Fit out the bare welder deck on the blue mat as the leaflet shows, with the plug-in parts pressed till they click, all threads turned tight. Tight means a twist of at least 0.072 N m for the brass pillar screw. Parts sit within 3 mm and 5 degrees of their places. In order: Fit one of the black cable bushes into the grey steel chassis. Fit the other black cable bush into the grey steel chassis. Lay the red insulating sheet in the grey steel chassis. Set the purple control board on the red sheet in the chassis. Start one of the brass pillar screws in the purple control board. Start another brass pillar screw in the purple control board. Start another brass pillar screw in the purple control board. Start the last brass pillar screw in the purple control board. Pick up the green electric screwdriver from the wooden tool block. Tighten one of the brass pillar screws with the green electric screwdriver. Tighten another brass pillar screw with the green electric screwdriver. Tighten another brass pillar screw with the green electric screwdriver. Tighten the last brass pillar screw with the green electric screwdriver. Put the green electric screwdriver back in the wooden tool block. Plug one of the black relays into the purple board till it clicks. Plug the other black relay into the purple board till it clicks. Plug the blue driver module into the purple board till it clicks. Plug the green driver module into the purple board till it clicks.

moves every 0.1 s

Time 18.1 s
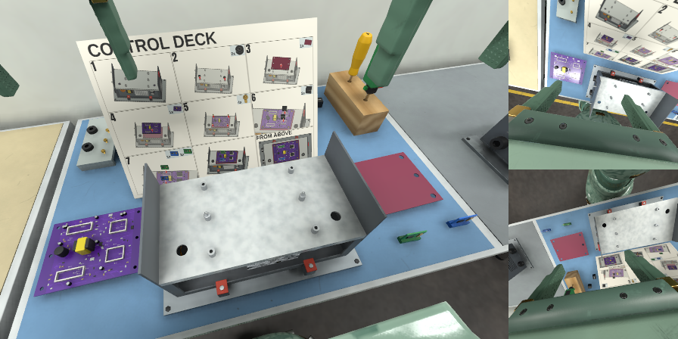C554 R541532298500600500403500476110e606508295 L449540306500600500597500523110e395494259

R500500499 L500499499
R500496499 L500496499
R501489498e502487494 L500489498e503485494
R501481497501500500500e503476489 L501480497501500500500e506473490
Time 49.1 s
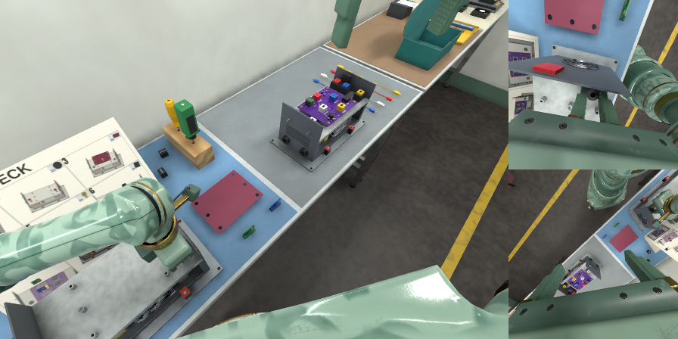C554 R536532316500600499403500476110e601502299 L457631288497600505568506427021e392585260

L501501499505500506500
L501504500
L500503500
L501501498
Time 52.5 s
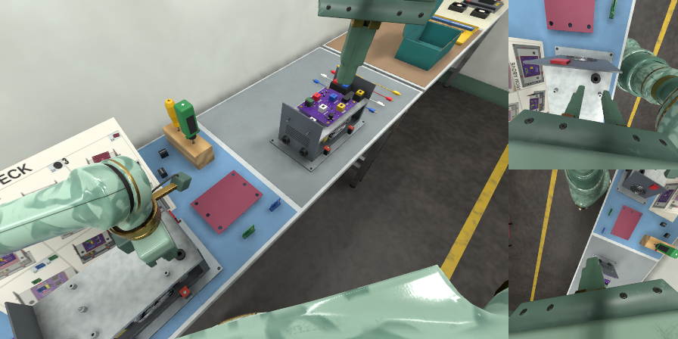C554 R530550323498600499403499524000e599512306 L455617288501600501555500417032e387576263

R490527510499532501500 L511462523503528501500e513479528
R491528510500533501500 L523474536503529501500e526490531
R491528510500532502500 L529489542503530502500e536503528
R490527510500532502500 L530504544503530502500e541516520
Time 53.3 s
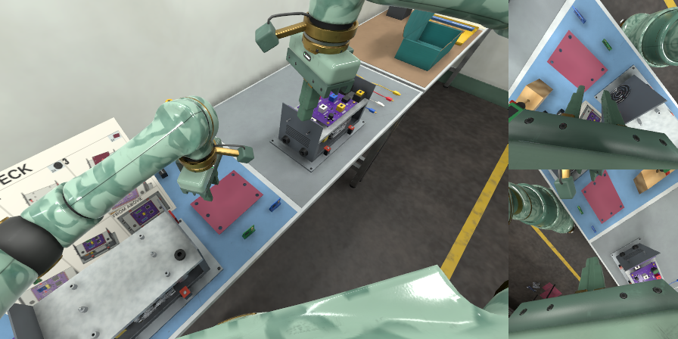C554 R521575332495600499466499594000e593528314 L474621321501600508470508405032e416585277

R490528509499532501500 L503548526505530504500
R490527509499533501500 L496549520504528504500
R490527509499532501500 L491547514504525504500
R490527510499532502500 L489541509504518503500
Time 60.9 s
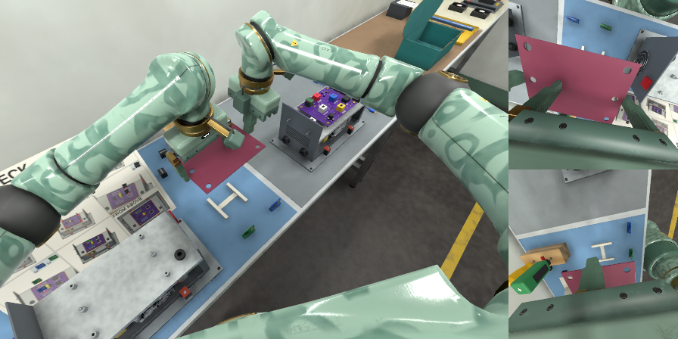C554 R495604356487599502570510430000e565559321 L472606332498599513429508430110e418575284

hold
hold
B499501500
B496505500
R494499493498499502500 B491511499
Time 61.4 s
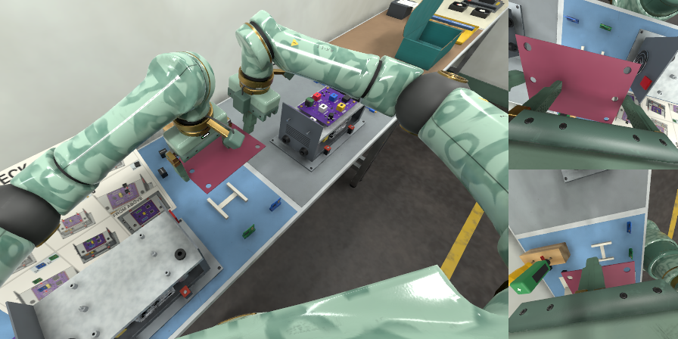C554 R495604356487599501570510430000e565558321 L472606331498599513429508430110e418575284

B486517499
B482523499
B479528498
B475531497
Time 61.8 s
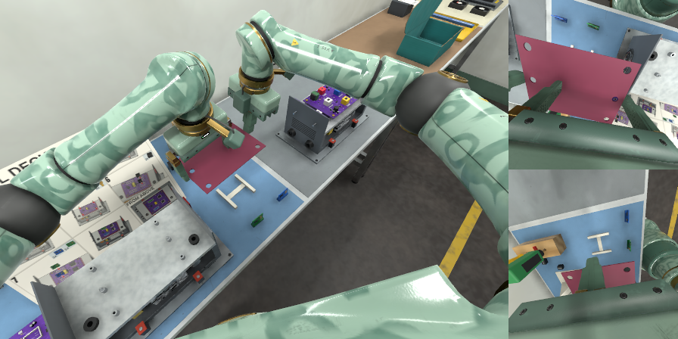C554 R495604356487599502570511430000e565559321 L472606331498599513429508430110e418575284

B472535497
B470538498
B469540498
B467541497
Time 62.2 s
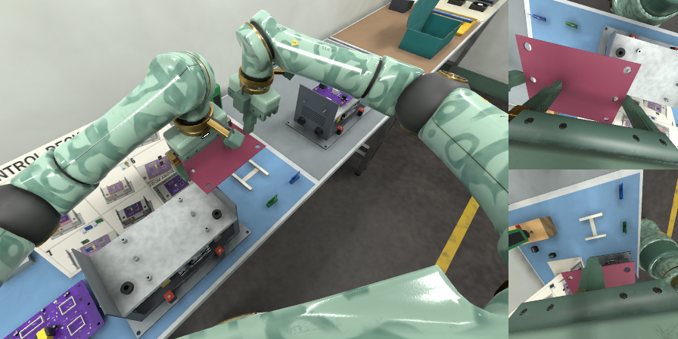C554 R495604356487599502570511430000e565559321 L472606332498599513429508430110e418575284

B467542497
B467541497
B468540497
B471538498
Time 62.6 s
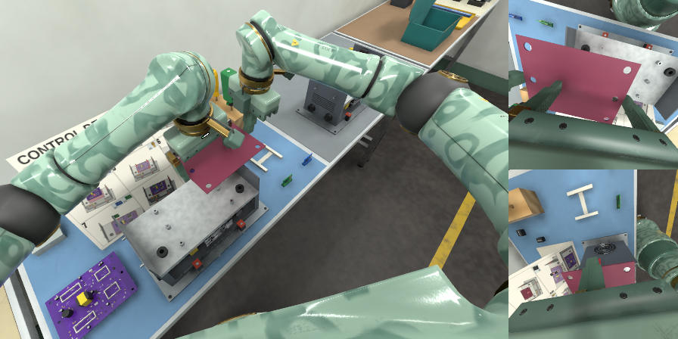C554 R495604356487599502570511430000e566559321 L472606332498599513429508430110e418575284

B473535498
B475531498
B478527498
B483522498
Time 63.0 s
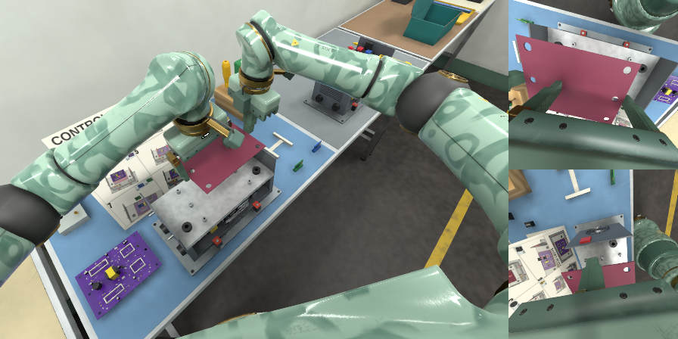C554 R495604356487599502570511430000e566559321 L472606332498599513429508430110e418575284

B487516499
B492511499
B496505500
hold
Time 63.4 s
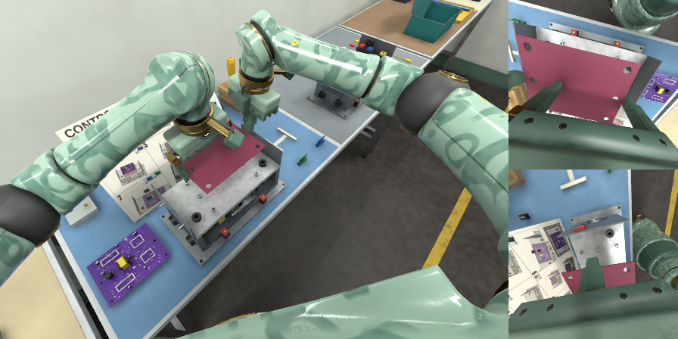C554 R495604356487599502570511430000e566559321 L472606332498599513429508430110e419575284

hold
hold
hold
hold
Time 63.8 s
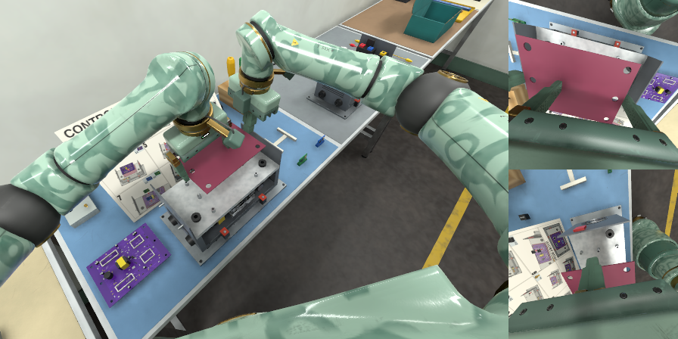C554 R495604356487599502570510430000e565559321 L472606331498599513429508430110e418575284

R494506493 L504505502
R494516493498500502500 L504514502
R494524492 L504522502502502498500
R493528491 L504526502
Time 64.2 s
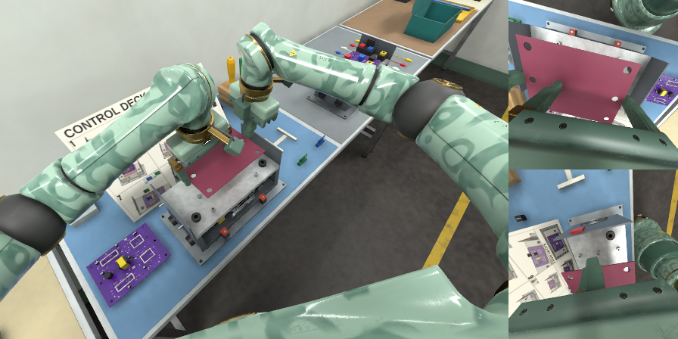C554 R495610356487599502570511429000e565562320 L471612332498599513429508430110e419580282

R493530491 L504528502
R493530491498500501500 L504528502502502498500
R493527491 L505525502
R493523491 L505521502
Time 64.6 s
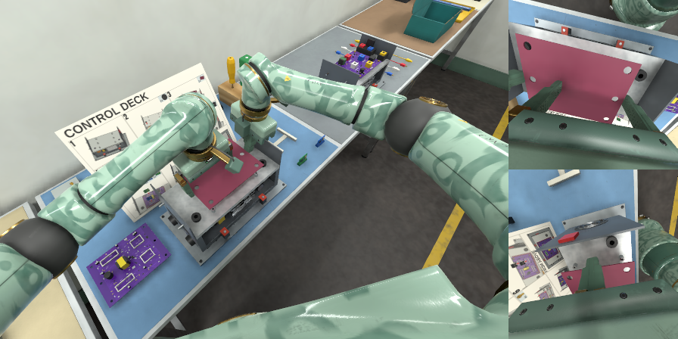C554 R494623356487599502569510428000e564568318 L471625332498599513428508431110e421587276

R493516491 L505514502
R493509492 L506507502
hold
hold
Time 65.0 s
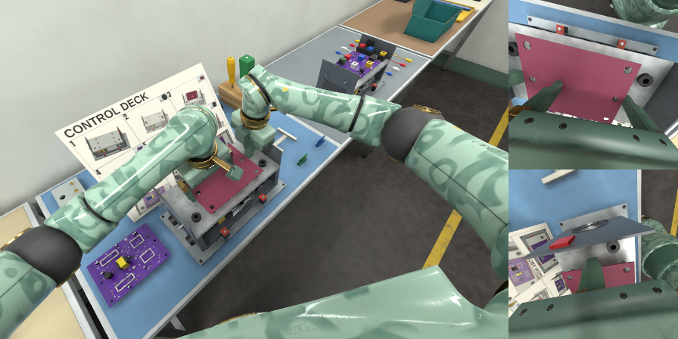C554 R494627356488599502569510428000e563571317 L471629331498599513428508431110e422589275

hold
R494500492 L506498502
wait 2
R493501493 L505498502501500498500
R492503493497498503500 L505499502
R493504493 L506501502501500498500
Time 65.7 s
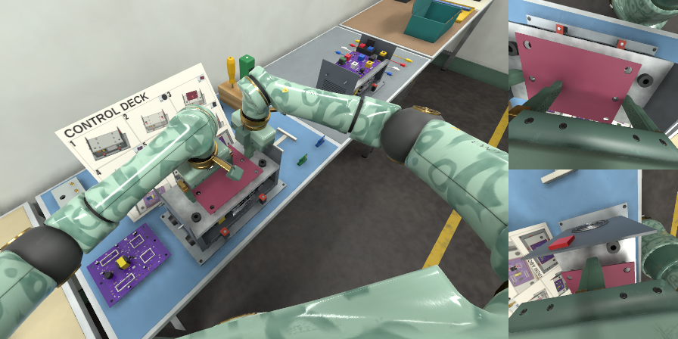C554 R494628356487599502569510428000e563571317 L471630331498599513428507431110e422589275

R493504493497498502500 L506502502
R493504493 L506502502
R493503492 L505501502
R493503492 L505501502
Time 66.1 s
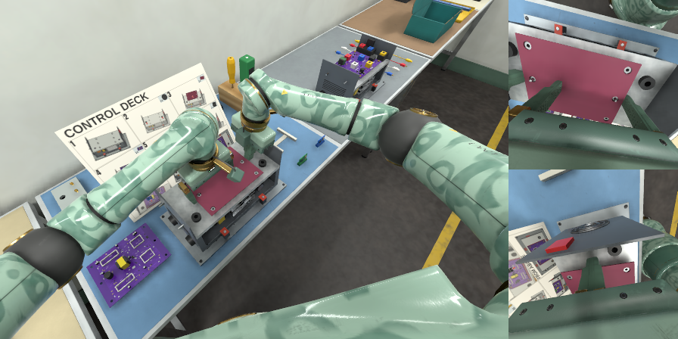C554 R494630356487599501570510429000e563572317 L471632331498599512428507431110e422590274

R493503492 L506501502
hold
hold
hold
R493501492 L505499503
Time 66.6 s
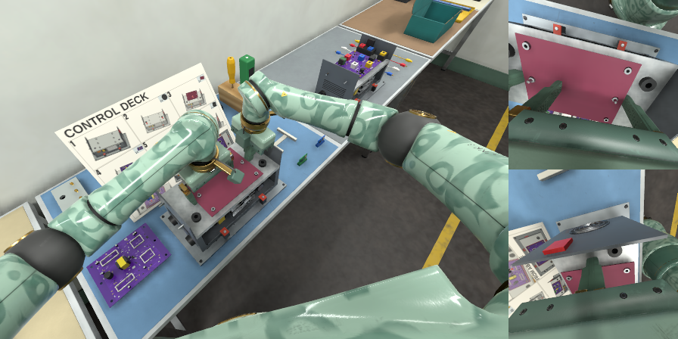C554 R494631356487599501570510429000e563572316 L471633331498599512428507431110e422590274

R493503493 L505500503
R495502494 L504500501
R497500496 L502499498
R499500498 L500499497
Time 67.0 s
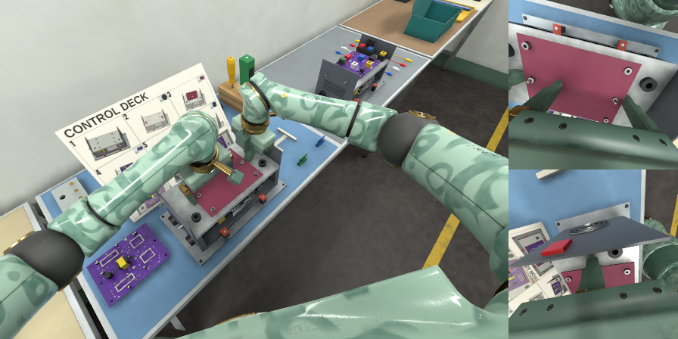C554 R494632355486599500570510429000e562573316 L471633331498599512428508431110e422591274

R501499500 L498499496
hold
hold
R500500500
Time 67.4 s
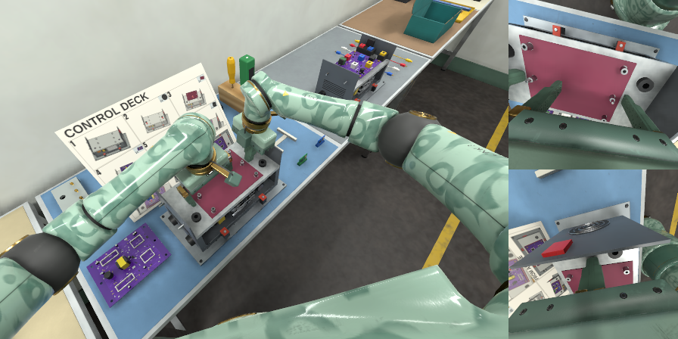C554 R494632356485599499570510429000e563573316 L470633330500599514428509431110e420591273

hold
hold
hold
hold
R500488500 L500488499500500500460
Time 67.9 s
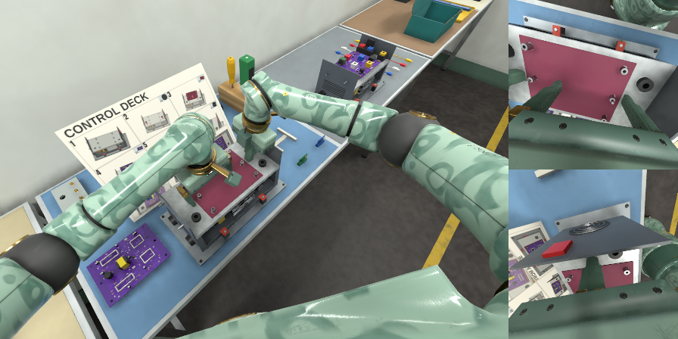C554 R494631356485599499570510429000e563573316 L470632330500599513428509431110e420591273

R502476499 L498476498500500500460
R511467496500502500500 L489468490500500500460
R522464492500503499500 L478466481499500500465
R530464490500503498500 L470467475498500500500
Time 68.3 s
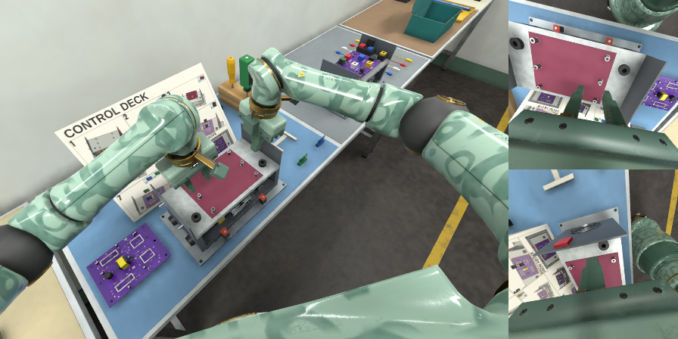C554 R501617353486599500568509427000e570567318 L464618325500599513428509431035e413586274

R533468489499503498500 L466472472497500500500
R530472490499503498500 L462480469496499500500e457483485
R525477492499503498500 L460489468496499500500e459489476
R518482494 L459502468496499500500e463497468
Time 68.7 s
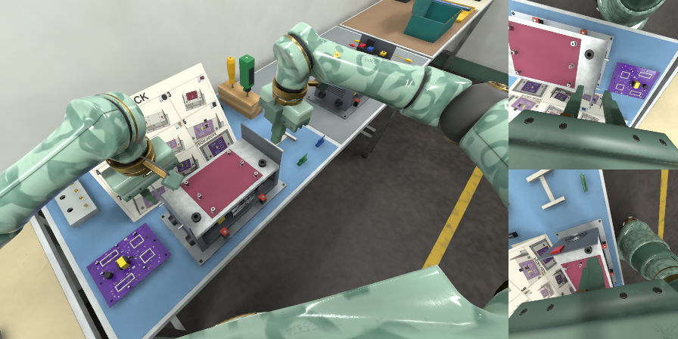C554 R513606350489599499565507424000e582560317 L447611312500600509429507430035e395580268

R512487496 L459513468e468505461
R506493498 L461522470497500500500e475512456
L464529474496500500500
L467534477496499500500
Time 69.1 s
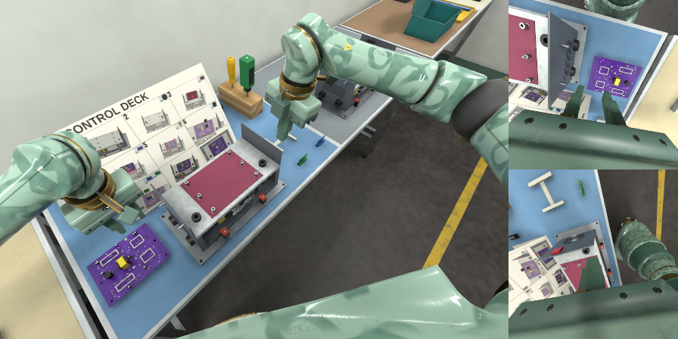C554 R515604349489599499565507425000e585558316 L431622300500600504429503429035e383584250

R500500499 L468538478
L471539480498499501500
L474539483498499501500
L478535487498500500500e502510472
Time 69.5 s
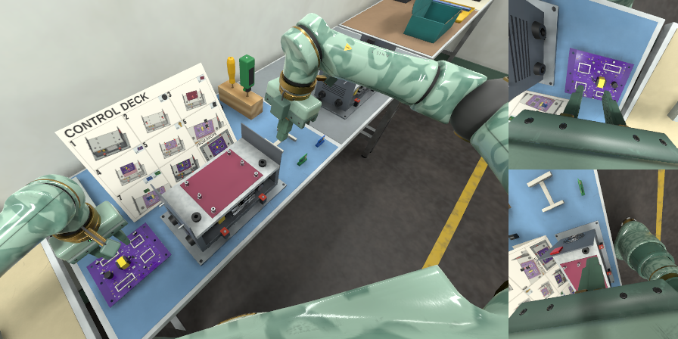C554 R515604349489599499565507425000e585558316 L419639292500600501430501429035e381589232

L483529490499500500500
L491522494
L496516497
L499508499
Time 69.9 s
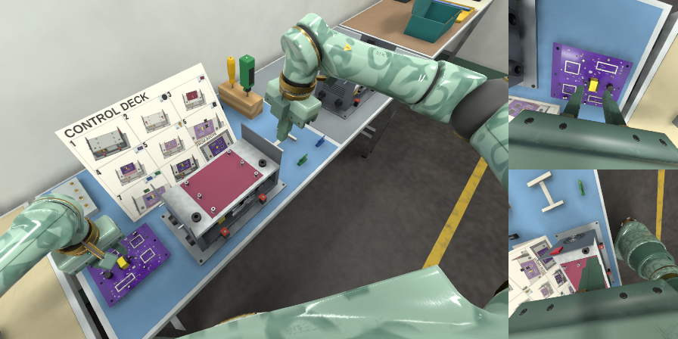C554 R515604349489599499565507425000e585558316 L415648290500600500430500429035e382592226

hold
L501500500
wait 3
L500499500
Le493492505
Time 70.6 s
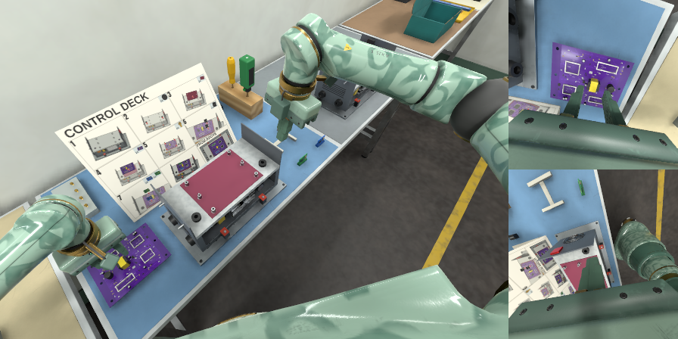C554 R515604349489599499565507425000e585558316 L415648290500600500430500429035e382592226

Le488486507
hold
hold
hold
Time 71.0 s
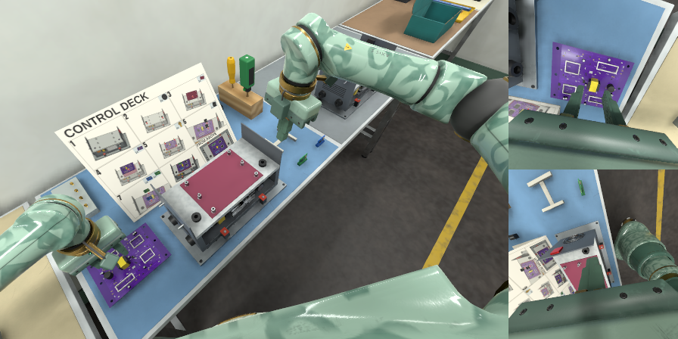C554 R515603349489599499565507425000e585558316 L415648290500600500430500429035e379589227

L500512499
L499523499
L499524499500501500500
L500518500
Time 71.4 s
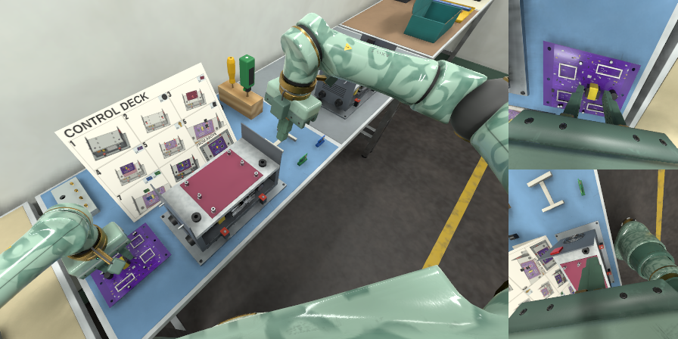C554 R515603349489599499565507425000e585558316 L415656290500600500429500429035e382591226

L500510500
hold
hold
hold
L500499500500500500465
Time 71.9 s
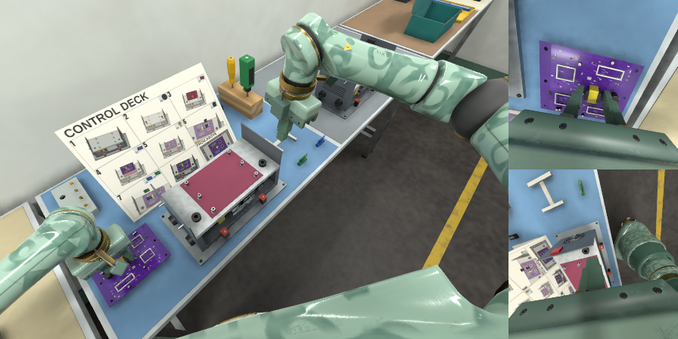C554 R515603349489599499565507425000e585558316 L415658290500600500429500429035e382592226

hold
hold
hold
L500493499
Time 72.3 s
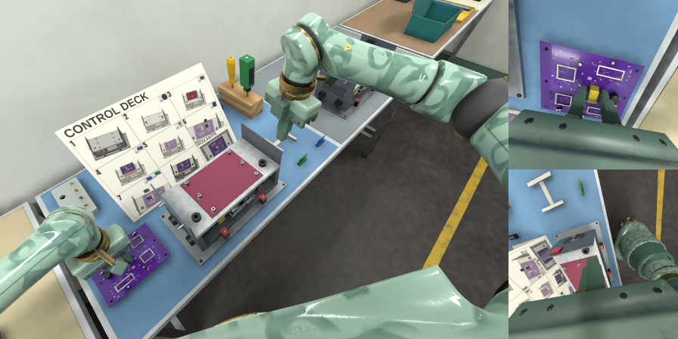C554 R515603349489599499565507425000e585558316 L415658290500600500429500429025e382592226

L500482499
L499469499
L498457498
L499450498
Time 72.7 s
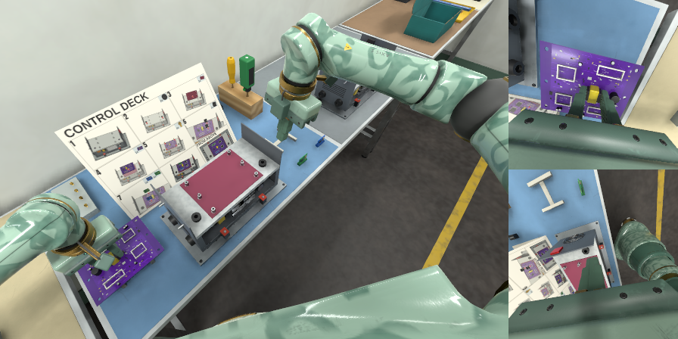C554 R515603349489599499565507425000e585558316 L414643289500600501429501429025e378587227

L502447500499500500500
L506447503
L511447508
L516450512
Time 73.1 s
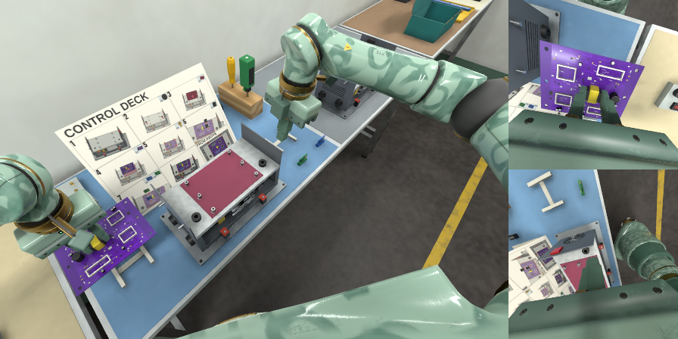C554 R515604349489599499565507425000e585558316 L418620292500600500430500429025e373577235

L521453516
L526458519
L531463523
L535469526
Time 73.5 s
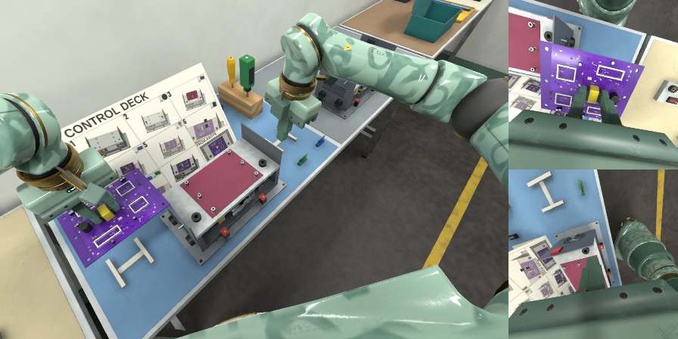C554 R515604349489599499565507425000e585558316 L430603301500600500430500429025e375567253

L538476529500501500500e526487547
L541485530e532493544
L542493531e536497540
L542501532e539503534
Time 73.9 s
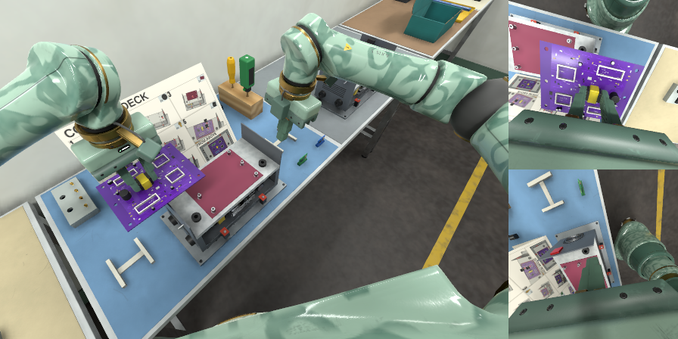C554 R515604349489599499565507425000e585558316 L447598314499600499429499430025e389563273

L541509531e542510528
L539517530
L537524528
L534530525
